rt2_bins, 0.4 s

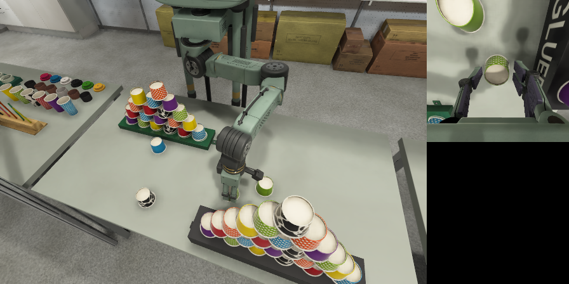R 701 294 878, 0 0 -100, 100 0 0, 62. Base. Camera 995 373 1517, -57 -26 -78, -33 94 -7

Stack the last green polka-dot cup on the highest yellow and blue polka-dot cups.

0 128 128 117 128 128 126 122 128 128 128
